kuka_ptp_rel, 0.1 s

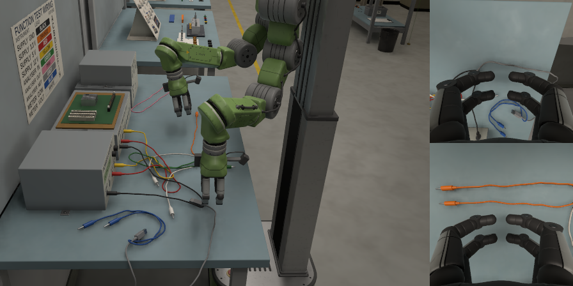R joints -25 -23 60 67 115 162 47, 353 -40 73, -25 0 -97, 3 100 -1, 14, tips 18 -15 131, 18 15 130, -18 15 130, -18 -15 130. L joints 58 -18 52 76 124 145 -25, 280 510 87, 1 -2 -100, 0 100 -2, 21, tips 18 18 131, 18 -18 131, -18 -18 131, -18 18 131. Torso joints 807. Base. Camera 354 1445 781, -7 -87 -49, -100 5 5

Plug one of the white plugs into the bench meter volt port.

R: PTP_REL {A1 -3.20, A2 4.76, A3 -3.66, A4 -0.92, A5 0.99, A6 0.01, A7 3.72}
R: GRIP(13.7)
L: PTP_REL {A1 1.63, A2 -0.27, A3 2.06, A4 -2.60, A5 1.26, A6 -1.67, A7 -0.36}
L: GRIP(20.8)
